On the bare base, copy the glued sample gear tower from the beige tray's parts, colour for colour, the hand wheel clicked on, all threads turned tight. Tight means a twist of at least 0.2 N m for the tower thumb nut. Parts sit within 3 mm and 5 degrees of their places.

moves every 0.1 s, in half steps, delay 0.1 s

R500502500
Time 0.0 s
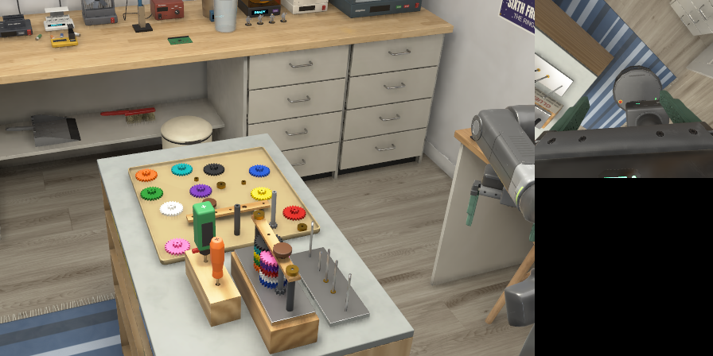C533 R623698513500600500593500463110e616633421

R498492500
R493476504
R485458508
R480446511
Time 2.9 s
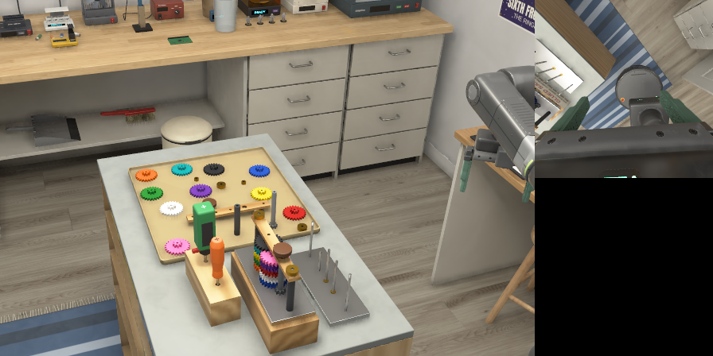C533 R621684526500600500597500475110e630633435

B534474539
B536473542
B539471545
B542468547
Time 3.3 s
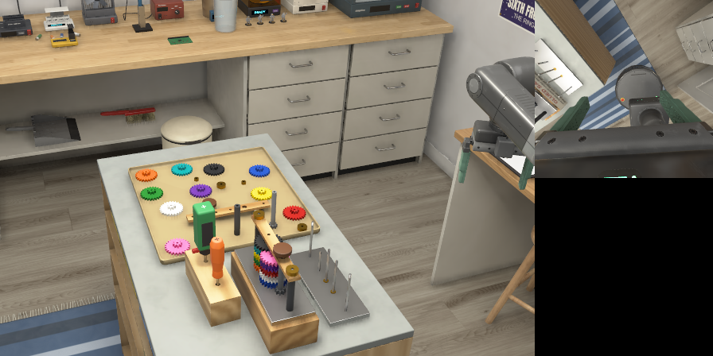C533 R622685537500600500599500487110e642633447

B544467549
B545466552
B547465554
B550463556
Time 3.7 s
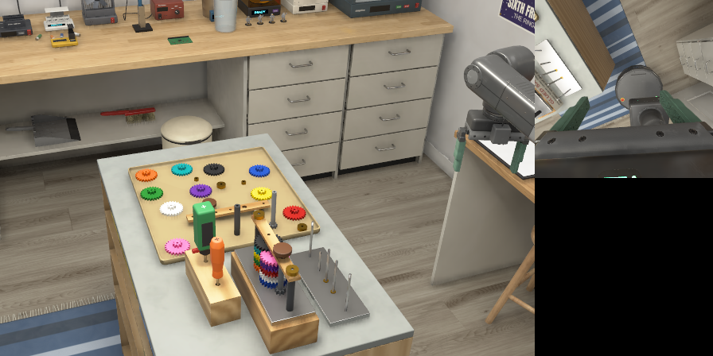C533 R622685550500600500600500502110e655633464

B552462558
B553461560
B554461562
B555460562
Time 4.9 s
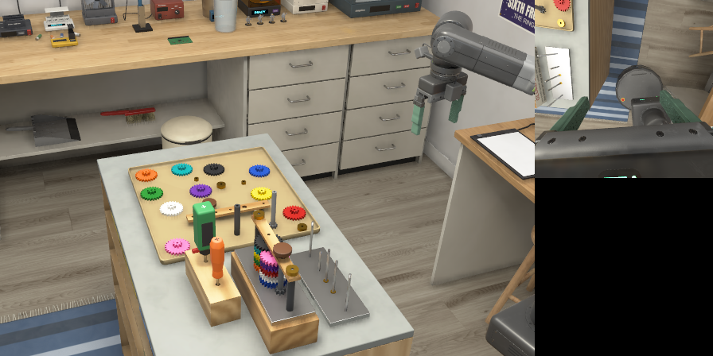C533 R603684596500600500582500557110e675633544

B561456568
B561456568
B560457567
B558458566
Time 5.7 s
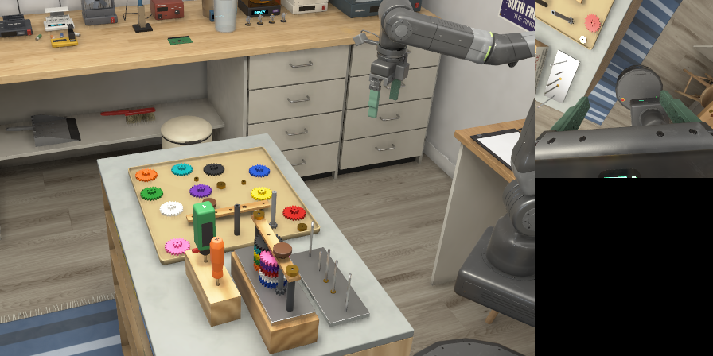C533 R575685619500600500553500585110e661634601

B553460561
B552461559
B551462558
B549464556
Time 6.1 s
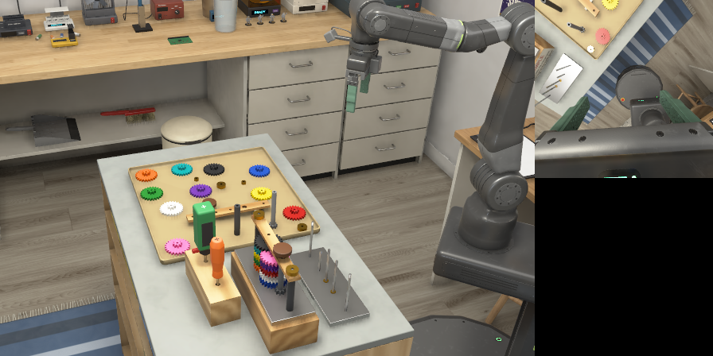C533 R560684625500600500535500594110e647634623

B547465553
B545466551
R498502499 B543468549
B541470547
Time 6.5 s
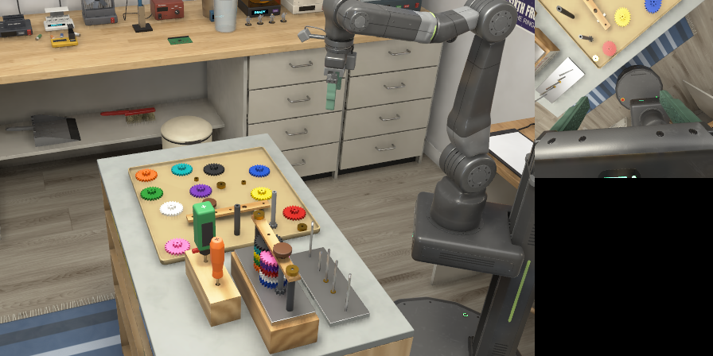C533 R546685628500600500519500598110e632634641

B540473547
B538473542
B534474538
B530476535
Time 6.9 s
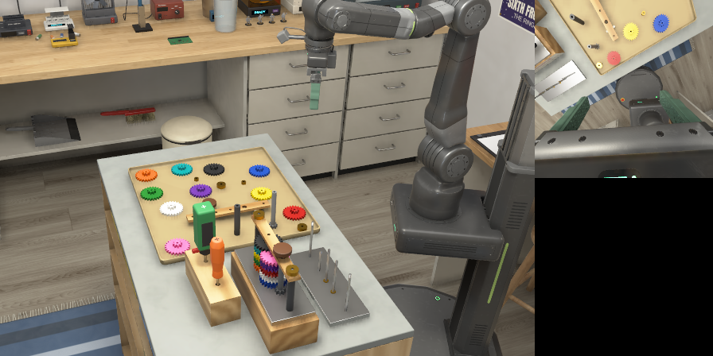C533 R533685629500600500505500600110e615634653

B527478531
B525480528
B522482526
B519484523
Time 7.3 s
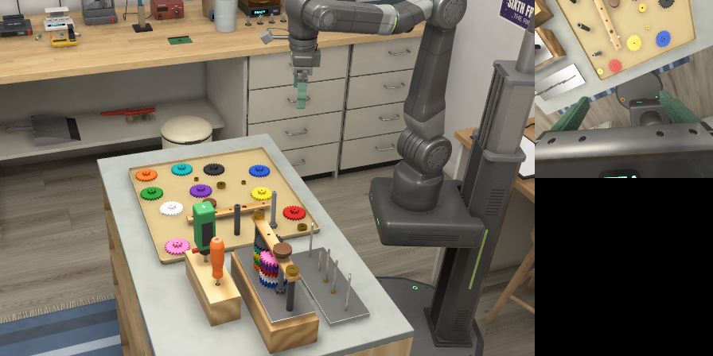C533 R525685628500600500495500600110e604634660

B517486520
B514489516
B511491513
B508493510
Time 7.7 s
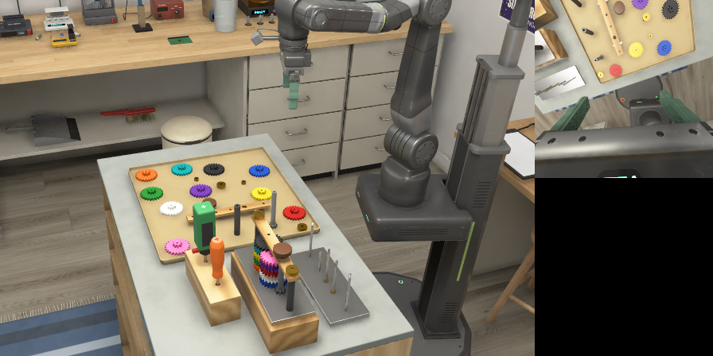C533 R519685627500600500489500599110e596634664

B505496506
hold
hold
hold
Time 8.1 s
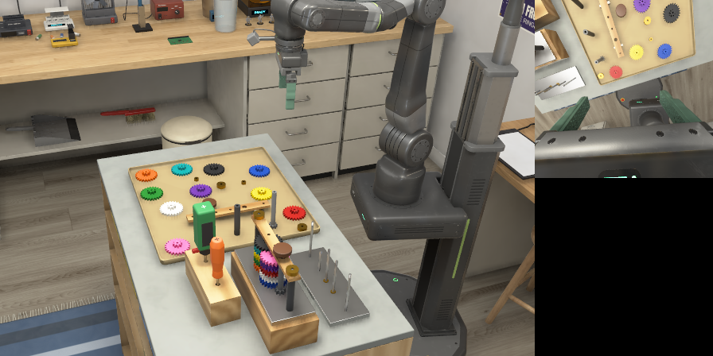C533 R518685627500600500487500599110e594634666

hold
R492522494500500500460
R492544483500500500460
R489566470500500500460
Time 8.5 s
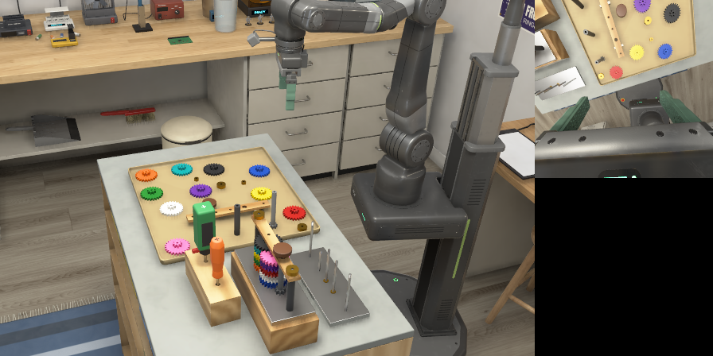C533 R518686626500600500487500599110e593634665

R486584460500500500460
R487594456500502500460
R487596454500502500460
R487596454
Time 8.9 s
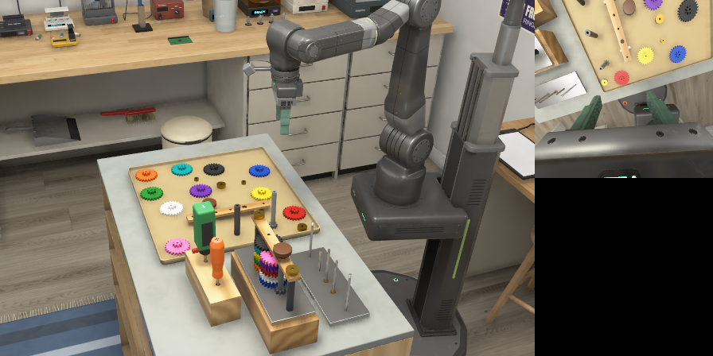C533 R516704618500600500488500599070e589635661

R487596454
R488592458
R487586462
R489568470
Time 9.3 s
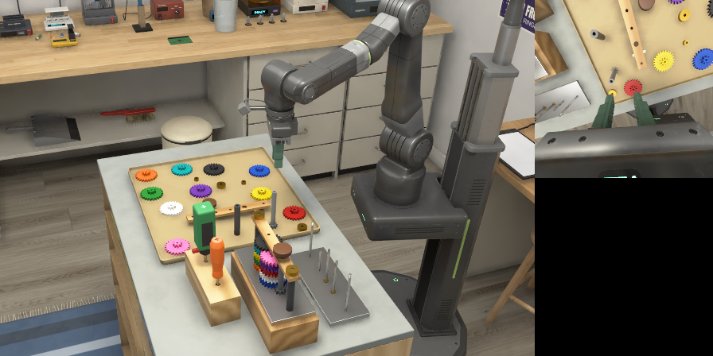C533 R513725609500600501488499599030e581638652

R493548479
R496524491
hold
hold
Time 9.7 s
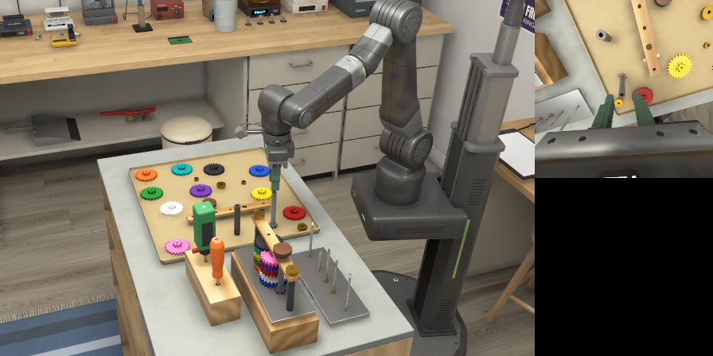C533 R512736604500600501488499599030e576640647

hold
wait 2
R496502499
R493502498
hold
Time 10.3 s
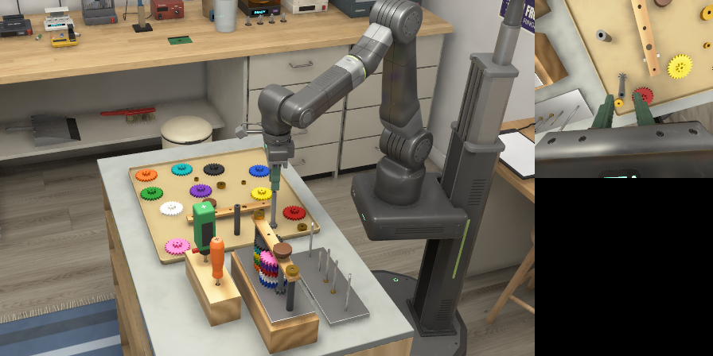C533 R512735604500600500488500599030e576640647

hold
hold
R500514498500502498500
R503530495
R501542498
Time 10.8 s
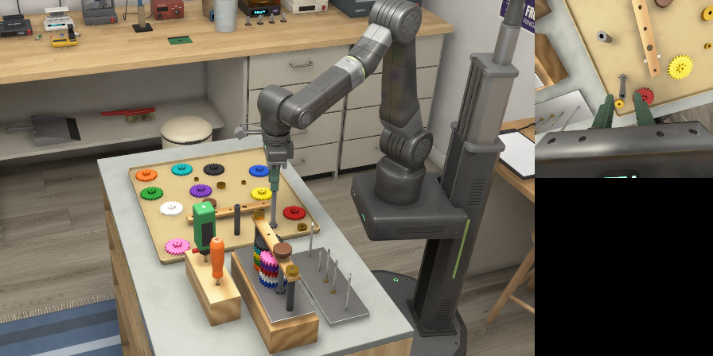C533 R512736603500600500489500599030e576640646

R500544500
R498536500
R498526500
R498514499
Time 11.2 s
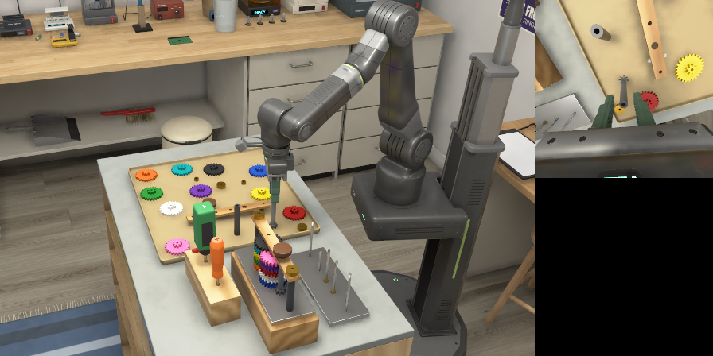C533 R512745603501600500489500599030e573642644

R496506499
hold
hold
R498502500500500500470
hold
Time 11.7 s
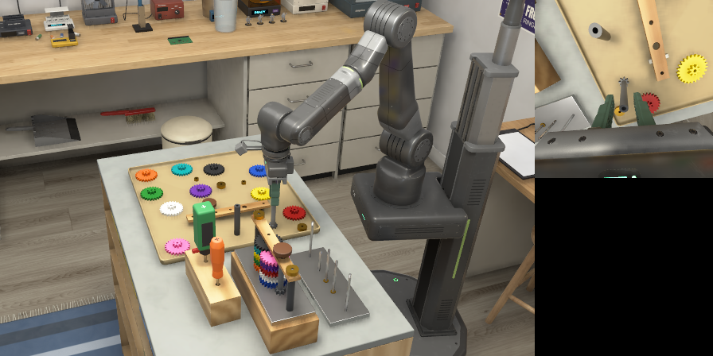C533 R512747603501600500489500599030e573642643

hold
hold
hold
hold
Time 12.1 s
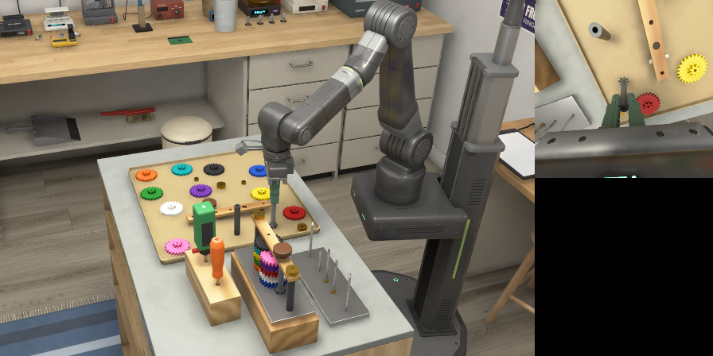C533 R513747603500600500489500599011e573642643

R498498500
R496484501
R496464499
R497444497
R502430491
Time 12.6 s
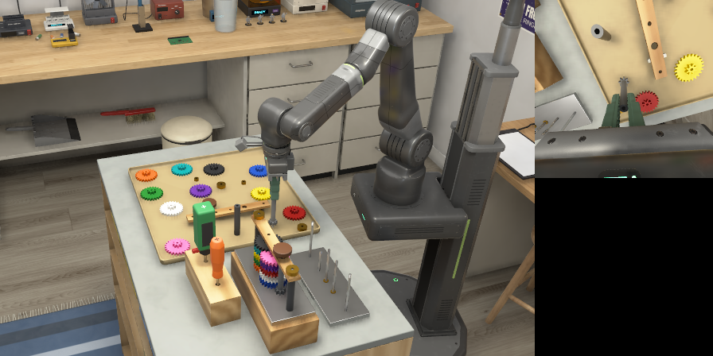C533 R512742603500600500489500599011e574641645

R514428474
R526432453
R534440438
R539450431
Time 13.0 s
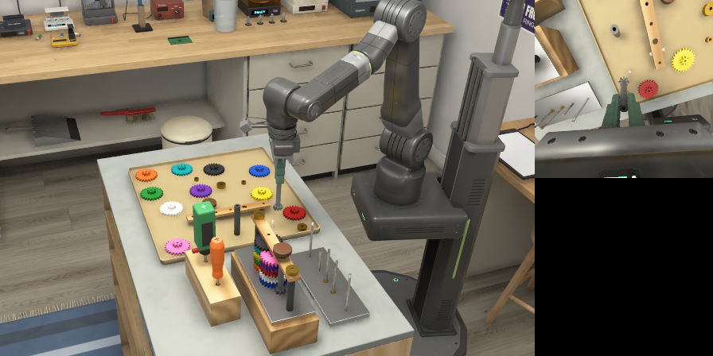C533 R516727597500600500489500599011e580639647

R544460426
R545468423
R545474421
R544480419
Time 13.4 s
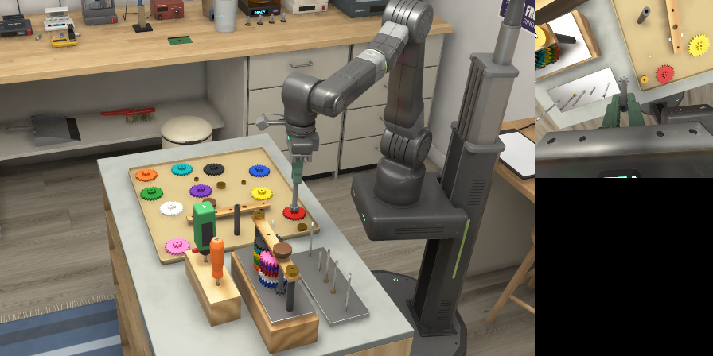C533 R526717581500600501489500599011e583639643

R545488421
R542496428
R532500445
R520504464
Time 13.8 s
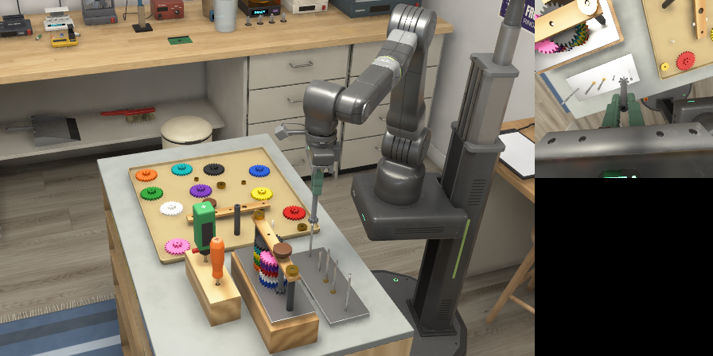C533 R537714564500600501489499599011e585642635

R508504482
hold
hold
hold
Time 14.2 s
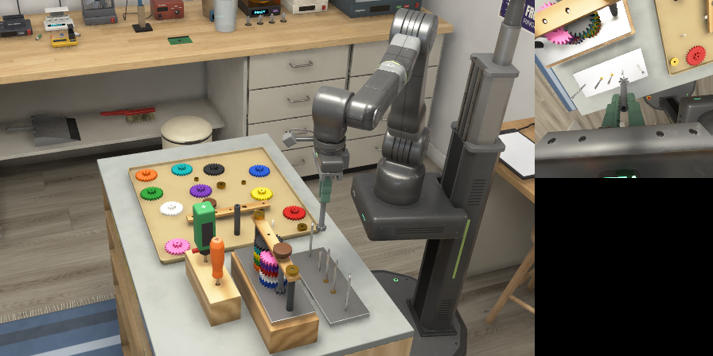C533 R540714559500600500489500599011e585643633

R500520498
R501540498
R501550496
R499552496
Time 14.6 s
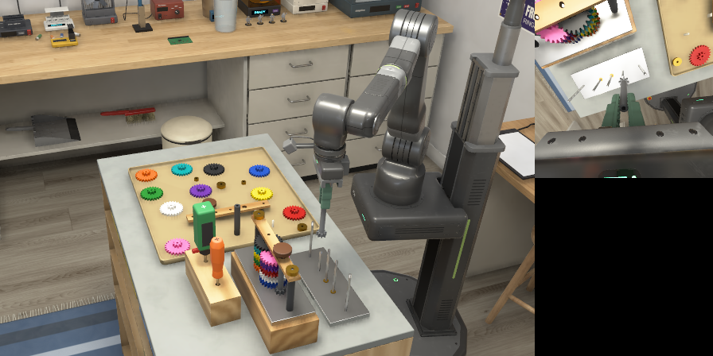C533 R540719558500600500489500599011e585643632

R500550498
R500542500
R498530500
R496522501
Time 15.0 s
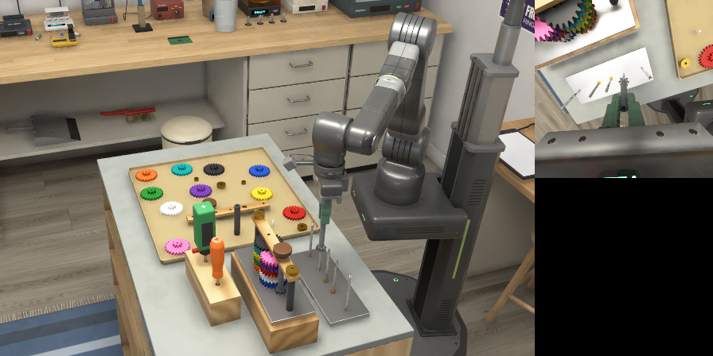C533 R541729558500600500489500599011e584644630

R496512501
hold
R498502500
hold
R498504500
R498518500
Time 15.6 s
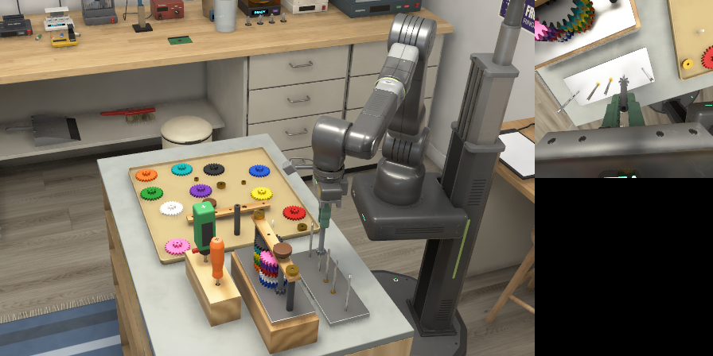C533 R541731558500600500489500599011e584645629

R498534500
R496550501
R496556501
R498548500
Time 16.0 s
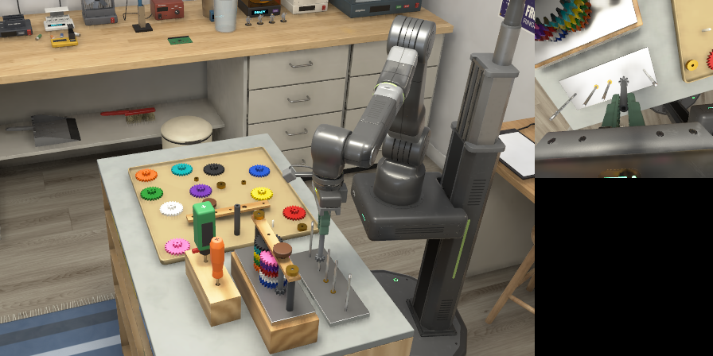C533 R541738558500600500489500599011e583646627

R498532500
R498514500
R498504500
hold
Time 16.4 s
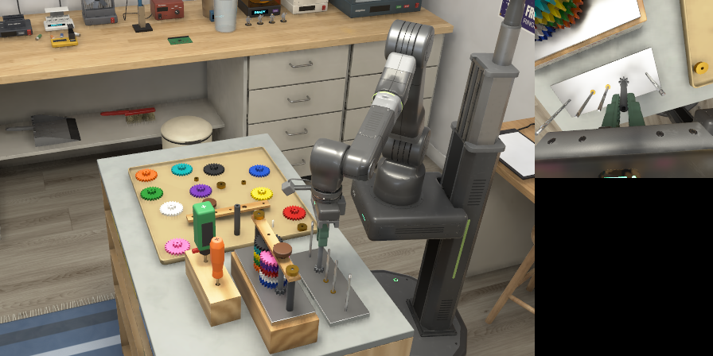C533 R541745558500600500489500599011e582647625

hold
R496502501500500500523
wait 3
R498502500
hold
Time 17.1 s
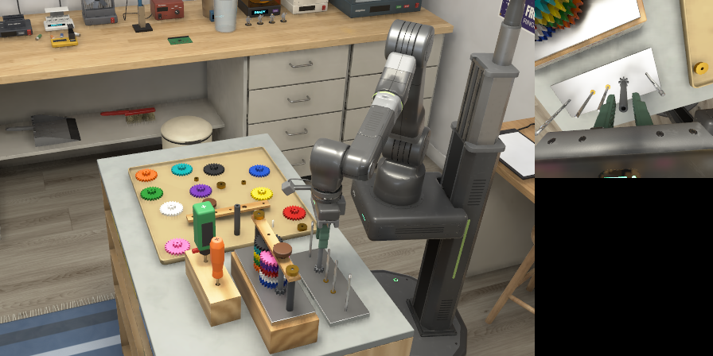C533 R541745558500600500489500599034e582647625

R498490500
R498472500
R491454504
R482446511
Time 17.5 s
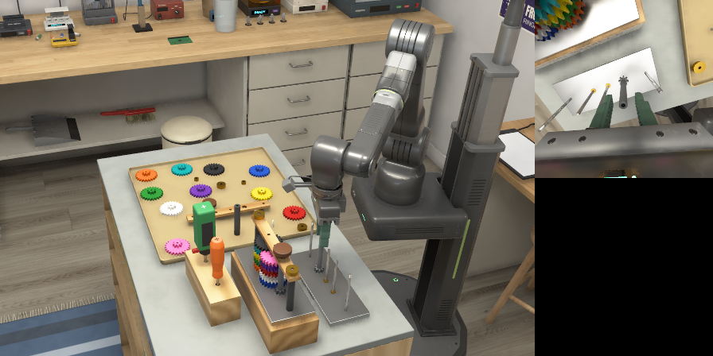C533 R541742558500600500489500599034e583646626

R460454524
R436470542
R419486555
R414500560
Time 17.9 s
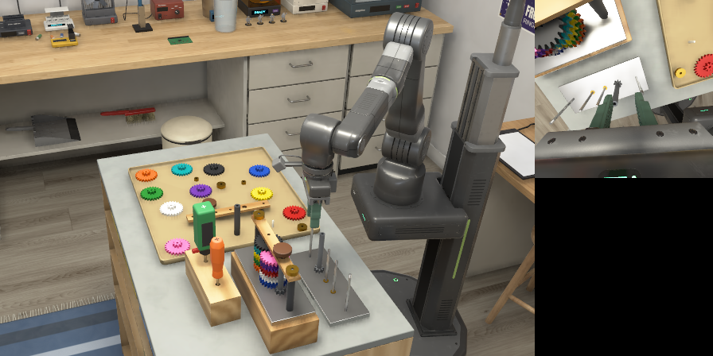C533 R533732564500600500489500599034e581644631

R412510562
R412514560
R414518560
R414520560
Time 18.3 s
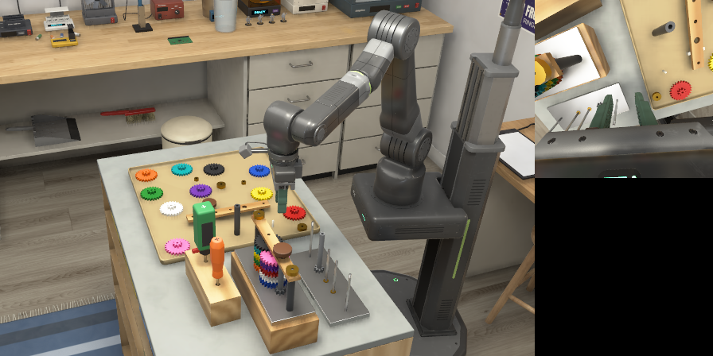C533 R514732577501600500489500599034e573646634

R416524559
R419528557
R431528545
R450524533
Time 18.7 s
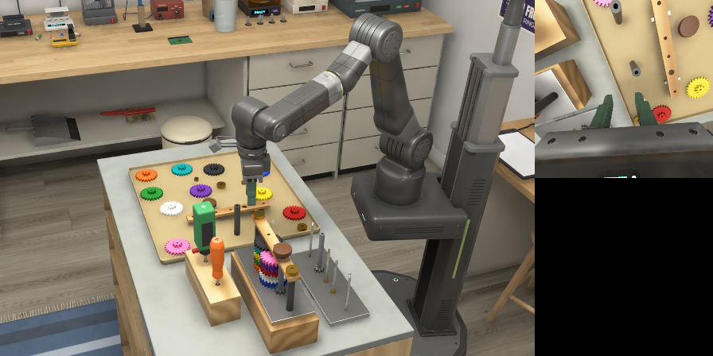C533 R496737590501600500489500599034e562649635

R472518519
R487508507
hold
hold
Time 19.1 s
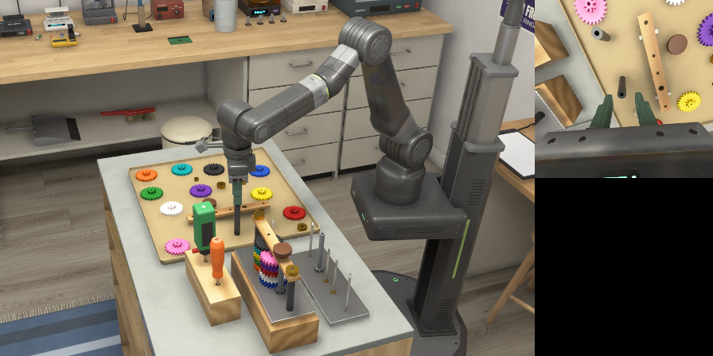C533 R489741595500600500489500599034e558651635

R497516497
R499532494
R499542496
R498542499
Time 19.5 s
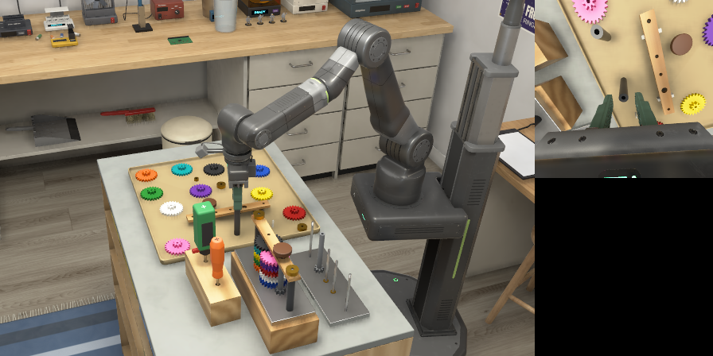C533 R489745594500600500489500599034e557652634

R496536499
R498528500
R498516500
hold
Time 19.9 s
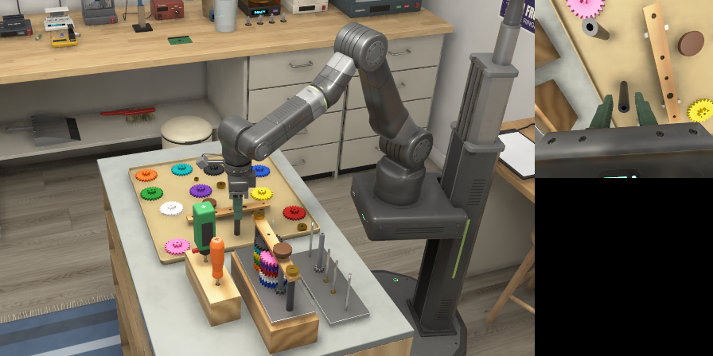C533 R489752594500600500489500599034e555654632

hold
hold
R496502501500500500466
hold
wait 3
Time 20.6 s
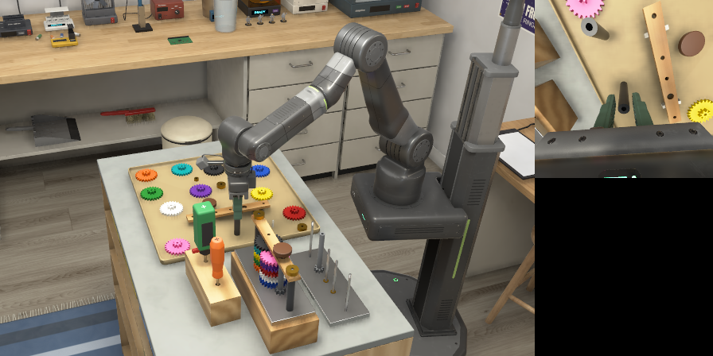C533 R489752594500600500489500599015e555654632

hold
R498490500
R498474500
R498456499
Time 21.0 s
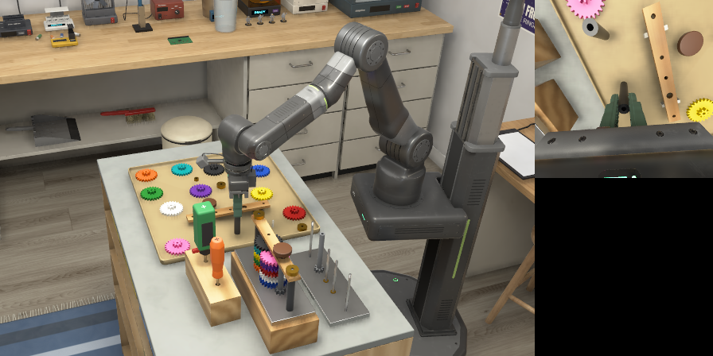C533 R489751594500600500489500599014e555654632

R500442498
R514434490
R537436481
R557444470
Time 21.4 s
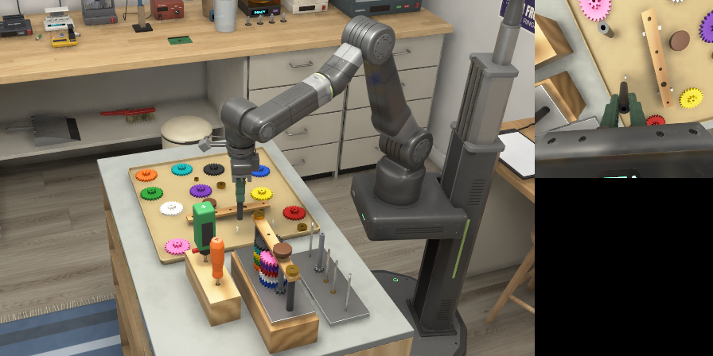C533 R492737592500600500489500599014e559650635

R570452465
R575458461
R577464461
R578468458
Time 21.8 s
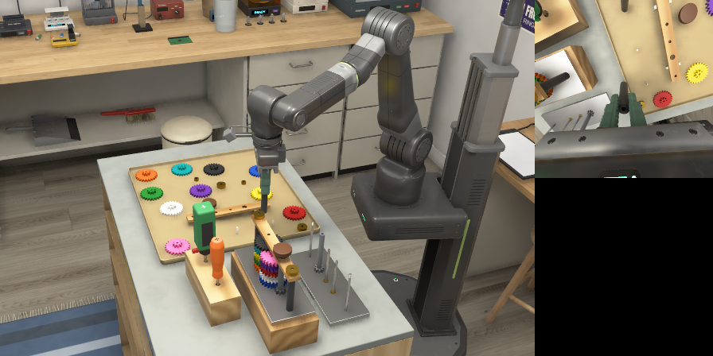C533 R508726584500600500489500599014e571645637

R580470458
R578476458
R575480461
R562488467
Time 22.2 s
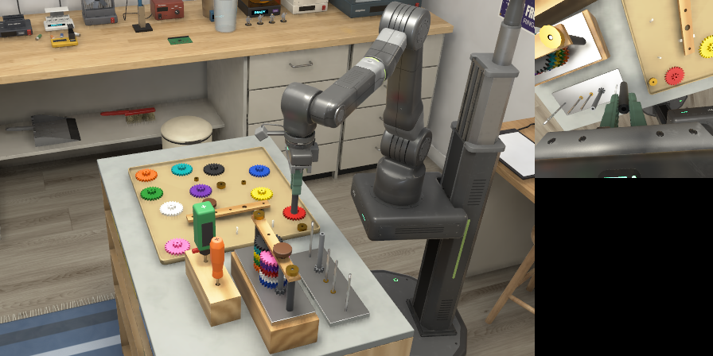C533 R526720575500600500489500599014e581641639

R544498477
R524504488
R507504494
R500502498
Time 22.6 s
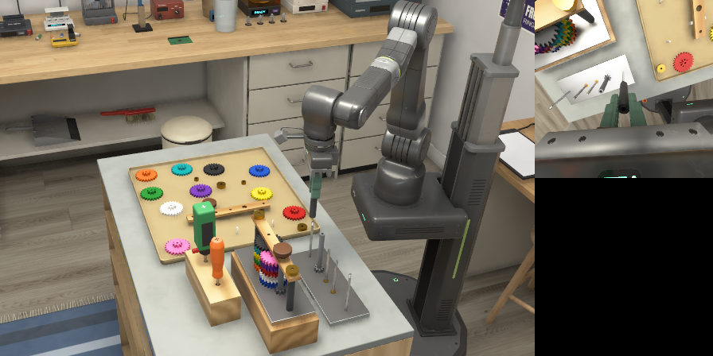C533 R535719571500600500489500599014e585640639

hold
hold
R498512500
R498522500
R498524499
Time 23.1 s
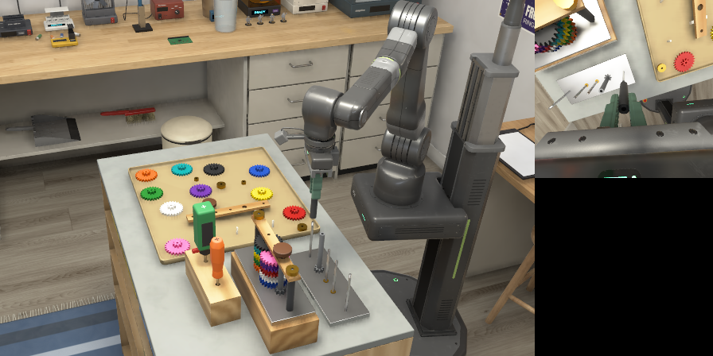C533 R536720571500600500489500599014e585640639

R498520499
R496512501
R496504501
hold
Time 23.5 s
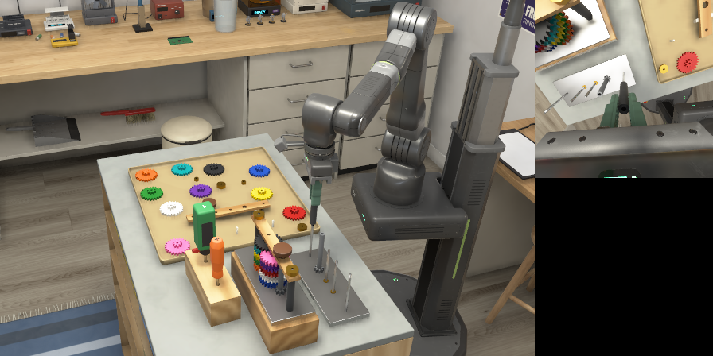C533 R536724571500600500489500599014e585641638

hold
R498520500
R498542500
R498566499
R498582499
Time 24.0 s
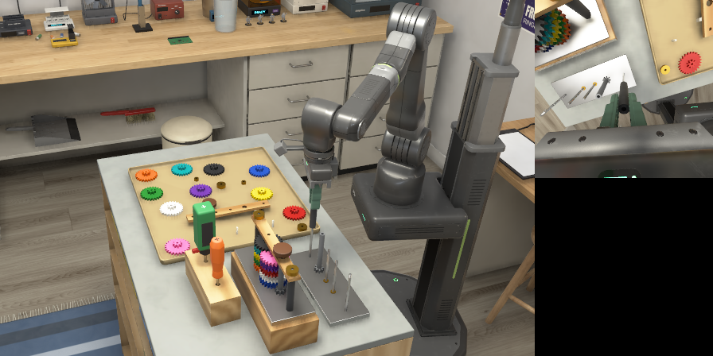C533 R536728571500600500489500599014e584641637

R498584500
R499576502
R499556502
R498536500
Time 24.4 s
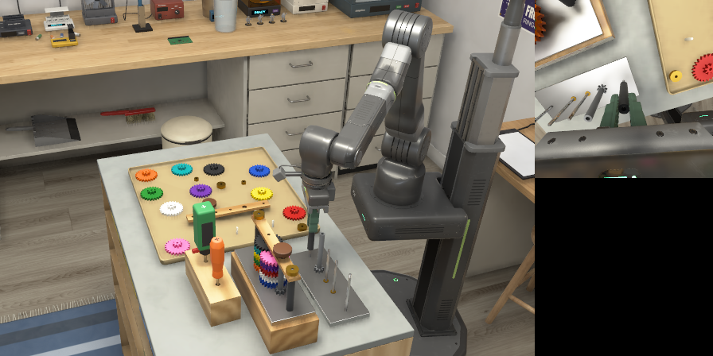C533 R536746571500600500489500599014e581644631

R496518501
hold
hold
R498502500500500500520
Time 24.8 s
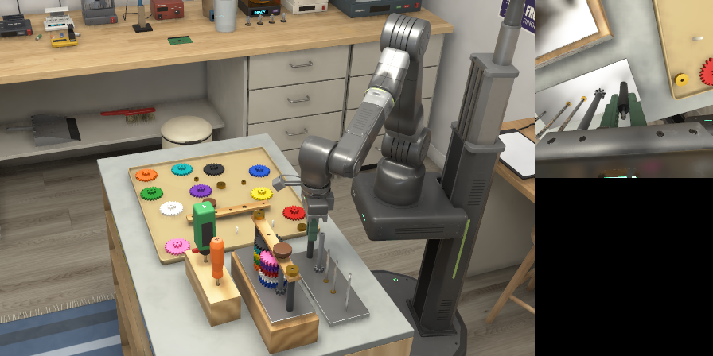C533 R535750571500600500489500599014e580645630

hold
hold
hold
R498498500
